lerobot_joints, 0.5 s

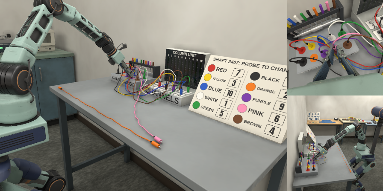R joints -38 40 -20 84 -22 24 52, 722 213 83, 65 -9 -76, -14 -99 1, 13. Torso joints 222. Base. Camera -111 -848 402, 63 70 -33, 75 -66 3
{"j1.pos": -38.4, "j2.pos": 40.5, "j3.pos": -20.2, "j4.pos": 84.0, "j5.pos": -22.3, "j6.pos": 24.5, "j7.pos": 52.1, "grip.pos": 9, "t1.pos": 222.2, "forward.pos": 0.0, "left.pos": 0.0, "turn_left.pos": 0.0}

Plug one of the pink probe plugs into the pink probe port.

{"j1.pos": -36.6, "j2.pos": 38.6, "j3.pos": -18.2, "j4.pos": 82.0, "j5.pos": -21.1, "j6.pos": 28.5, "j7.pos": 49.3, "grip.pos": 0, "t1.pos": 222.5, "forward.pos": -0.2, "left.pos": 0.0, "turn_left.pos": 0.0}
